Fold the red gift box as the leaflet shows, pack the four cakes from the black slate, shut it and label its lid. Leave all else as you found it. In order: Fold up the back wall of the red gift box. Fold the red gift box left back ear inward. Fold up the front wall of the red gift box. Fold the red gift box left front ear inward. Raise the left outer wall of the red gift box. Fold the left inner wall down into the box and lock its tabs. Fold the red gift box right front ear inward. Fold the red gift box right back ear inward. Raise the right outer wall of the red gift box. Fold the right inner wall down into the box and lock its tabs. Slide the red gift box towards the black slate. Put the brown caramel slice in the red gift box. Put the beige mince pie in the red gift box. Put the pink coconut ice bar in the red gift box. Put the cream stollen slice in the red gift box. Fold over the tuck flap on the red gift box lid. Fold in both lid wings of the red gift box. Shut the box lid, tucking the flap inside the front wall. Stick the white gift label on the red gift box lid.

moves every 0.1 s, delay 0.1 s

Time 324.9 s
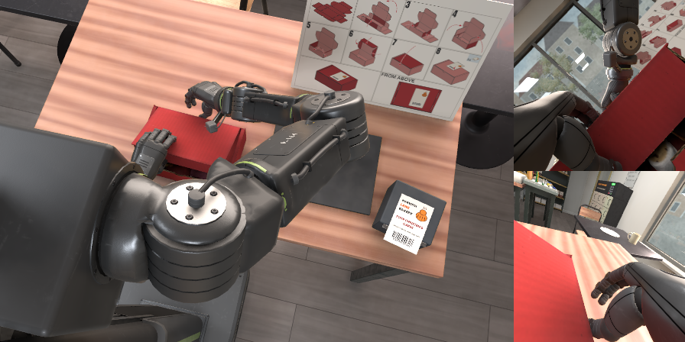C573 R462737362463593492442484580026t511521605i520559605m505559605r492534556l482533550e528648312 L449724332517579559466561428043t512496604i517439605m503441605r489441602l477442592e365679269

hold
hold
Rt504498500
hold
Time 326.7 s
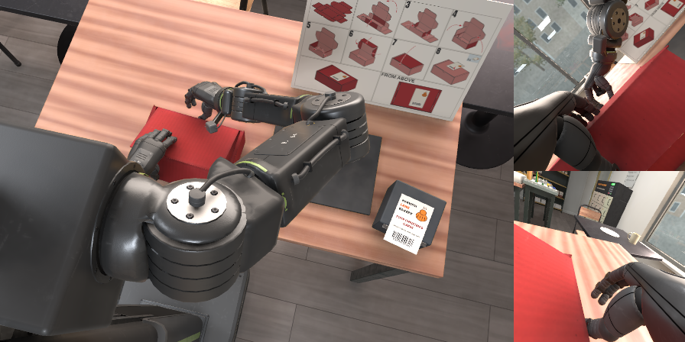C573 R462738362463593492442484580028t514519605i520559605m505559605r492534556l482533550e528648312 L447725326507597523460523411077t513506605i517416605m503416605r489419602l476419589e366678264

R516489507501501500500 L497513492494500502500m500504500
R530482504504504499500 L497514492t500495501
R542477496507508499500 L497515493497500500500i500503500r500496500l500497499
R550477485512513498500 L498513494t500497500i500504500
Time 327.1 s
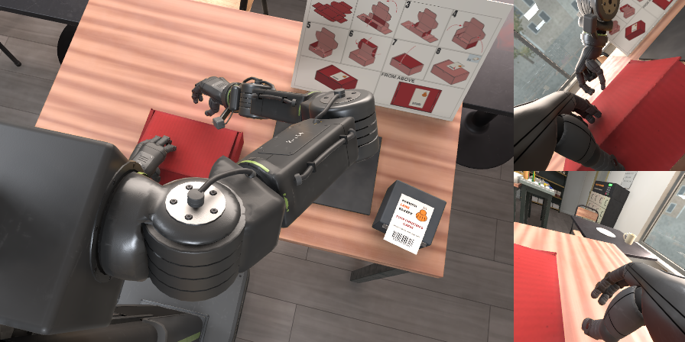C573 R470733364464593497445481582027t513520604i520559605m505559605r492534556l482533550e534645308 L446730324505598517460518410066t513498607i517419606m503419605r489422602l477421590e366678263

R554478477517517497500 L499512495499500500500t500496500
R552482473520519495500 L499509496t500495500i500504501m500502501
R550486472521520494500 L499507497t500495500i500505501m500503501
R547490473522521494500 L498505498t500495500i500506501m501504501
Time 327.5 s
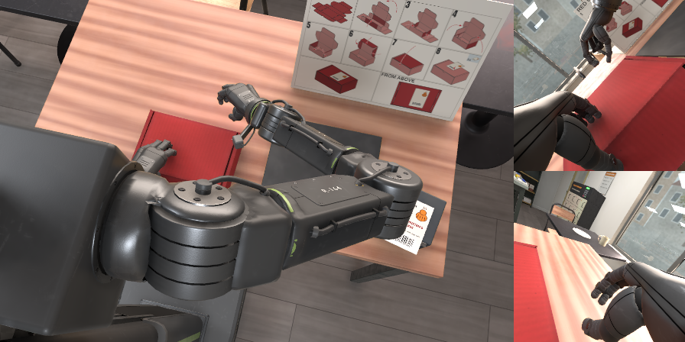C573 R485726357468592522461466585027t513520604i520559605m505559605r492534556l482533550e543654276 L446732323505598517460518410061t513493607i517420606m503418605r489419602l477418589e366678263

R548492471523523494500 L494494500t500494499i500507500m501505500
R552493466525526493500 L488481502t500500499i500505500m501504500r500505500l500504502
R557494460527529492500 L474474507501501499500t500504499i500502500r500506500l500505502
R561495455528531491500 L456475512503502498500t500503499i500502499m500503500r500508500l500507502
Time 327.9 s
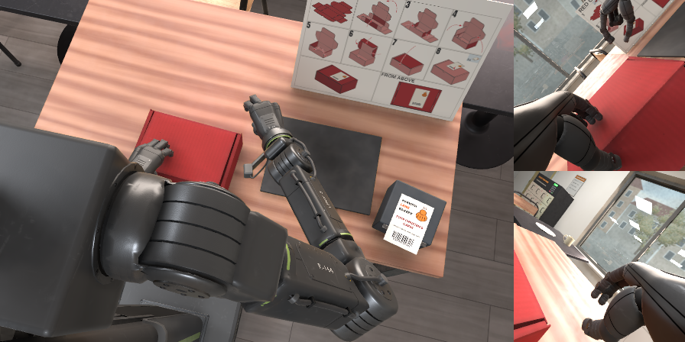C573 R501722349483583553480444581027t513520604i520559605m505559605r492534556l482533550e528666243 L443728324506598517460518410055t513491606i517425606m504422605r489423602l477421590e363677263

R562497452528531491500 L439482516505503497500r500506500l500505501e437479510
R562497451527531492500 L427487520506504497500t499507499i500497499m500499500r500499500l500501500e428471514
R563495452523527493500 L422490522507504496500t499511499i500493500m500495500r500492500l500494498e426462514
R566493453518522495500 L421491523507504496500t499511499e431456512
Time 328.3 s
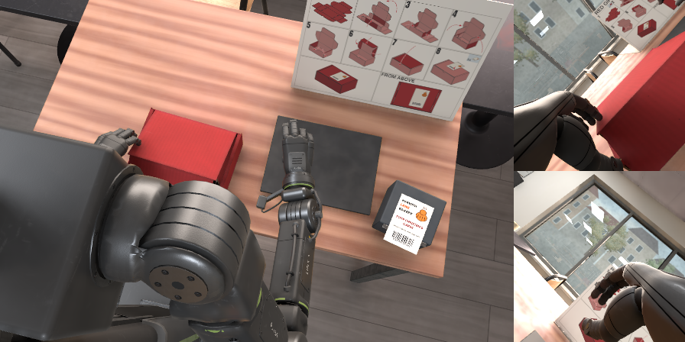C573 R522719335511563577498423563027t513520604i520559605m505559605r492534556l482533550e500672227 L421723330510597522457525413063t513498605i517423605m504422605r489424603l477424591e341669266

R563492458512514497500 L422491523507503496500t500505499i500496500e439451508
R557491465507508498500 L423491522507503496500t500501500e449450503
R541493475 L424492522507503496500l500499500e462453493
R523496486 L423492522507504496500e479462479
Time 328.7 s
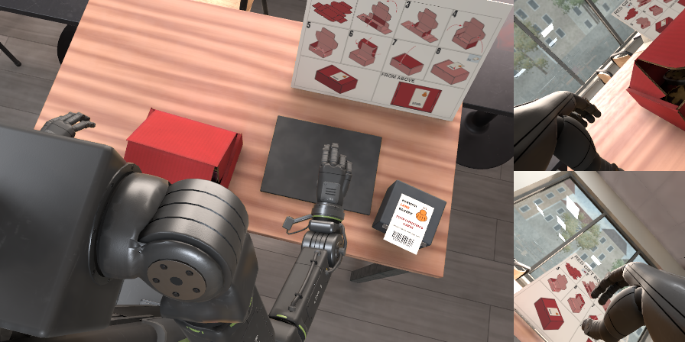C573 R541716323522554581503416555027t513520604i520559605m505559605r492534556l482533550e500670224 L395720338516594529456534417071t512503604i517419605m504419605r489419602l477420589e322652268

L422493522507504497500l500499500
L421494521506504497500
L436496515505502499500
L461498507
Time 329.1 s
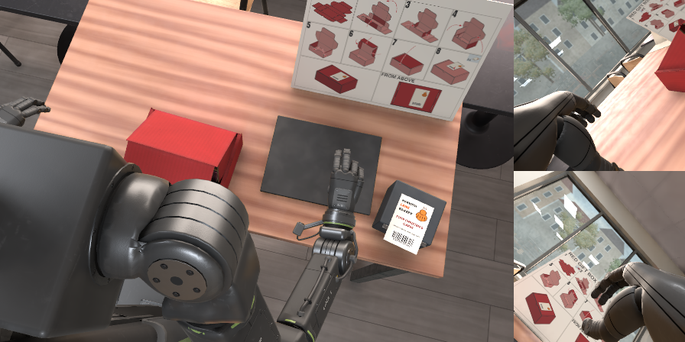C573 R543716321523554581503416555027t513520604i520559605m505559605r492534556l482533550e501669223 L371717345522591535453541422071t512503605i517419605m504419605r489419602l477419589e323647257

hold
hold
L499500501500500500500
hold
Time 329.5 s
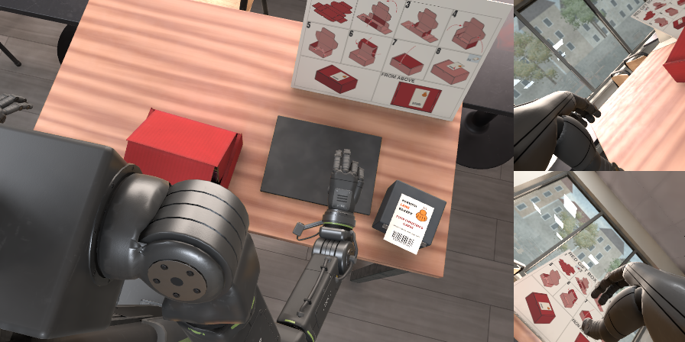C573 R543716321523554581503416555027t513520604i520559605m505559605r492534556l482533550e501669223 L367717346522591536453542422071t512503605i517419605m504419605r489419602l477419589e325647254

hold
hold
R479504513495495502500 L525496491501496502500t500496500i500504500m500504500r500503500l500503501
R458508527489489503500 L550492482502492503500t500491500i500510500m500510500r500509500l500508502
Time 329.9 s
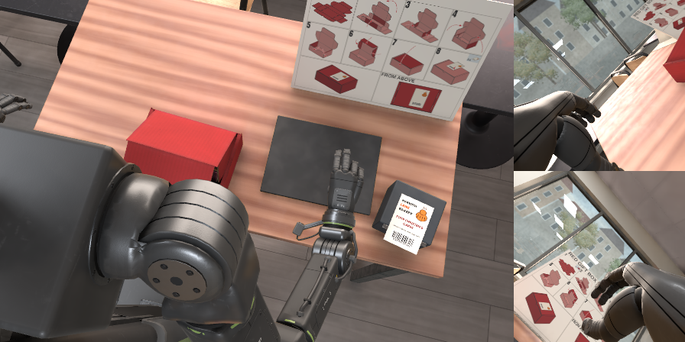C573 R542716322522555581503417556027t513520604i520559605m505559605r492534556l482533550e501669223 L368717345521591536454542422070t512502605i517419605m504420605r489419602l477419590e325647255

R443510537482482505500 L570489475504489504500t500488500i500512500m500512500r500511500l500510502
R441510540477477506500 L576489473506488504500t500495500i500503500m500502500r500506500l500504501e529521482
R442509539473474507500 L579489472509489503500t501479498i500510500m500505500r500505500l500503500e555530466
R445509536472472507500 L580489473511492501500t500498500i500502500m500502500e574529455
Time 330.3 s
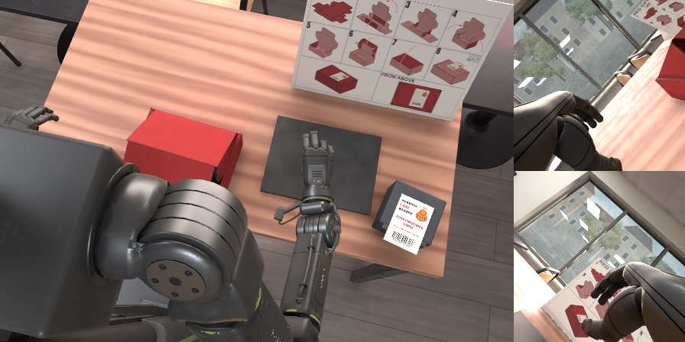C573 R522720335500573569493431572027t513520604i520559605m505559605r492534556l482533550e514667226 L391714337512589544462545419050t513491605i517429605m504428605r489429602l477427592e333652249

R448509532472472507500 L577490475513496499500t501490499i500507500m500505500l500502500e574522459
R452509529472473507500 L573492477513500497500t500507500i500498500m500501500e555517477
R456509526474476506500 L566493480512503495500e532515495
R461509523476479504500 L558494482511505494500e516516507
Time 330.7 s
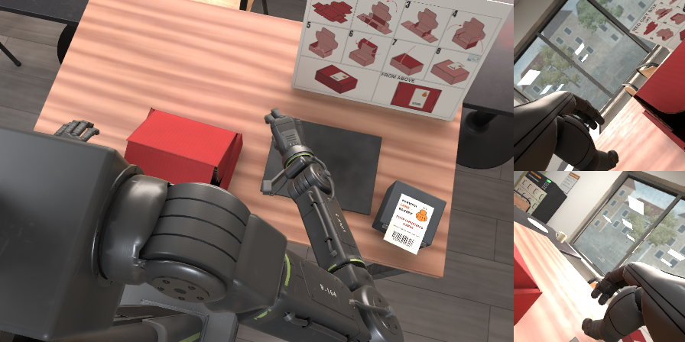C573 R504723345476588541473453584027t513520604i520559605m505559605r492534556l482533550e540657249 L416711329511581557466557425043t513487604i517432605m504432605r489431602l477429591e353659239

R464509522478481504500 L552495483509506494500
R462510523479481504500 L549496483507506495500t500501500
R458512526479480504500 L549498484e517517513
R454513529480481503500 L547499486502503498500e517518516
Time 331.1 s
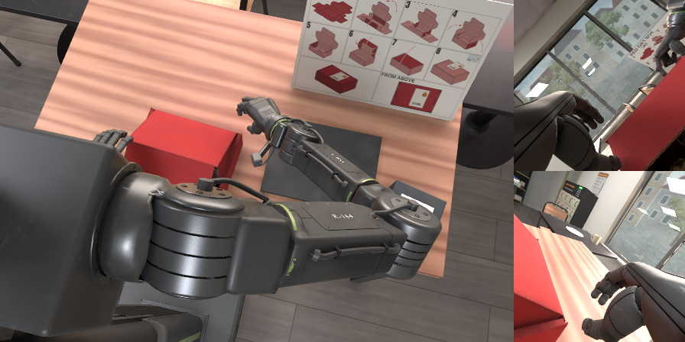C573 R489728352464592513457471586027t513520604i520559605m505559605r492534556l482533550e547647280 L434709324519575564465566433046t513490604i517431605m504431605r489431602l477429591e358664242

R450514532484485501500 L538501491e515517517
R448514531489490500500 L526503494
R450513522 L513503497500501500500
R457511511
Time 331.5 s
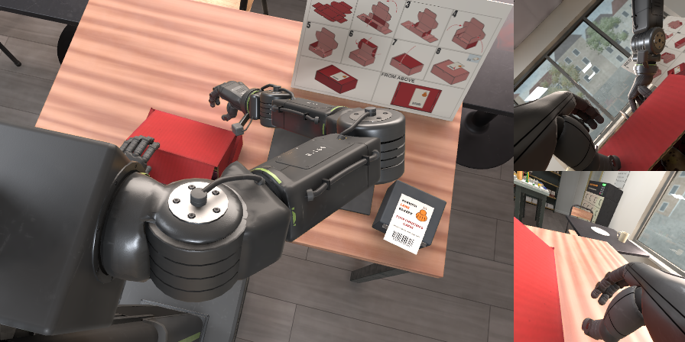C573 R473733362462592494446483582027t513520604i520559605m505559605r492534556l482533550e536644307 L445709322520574564465566434046t513490604i517431605m504431605r489431602l477429591e363669247

R467509500 L501500497
R475508494
R481508491 L500500499
R484507491
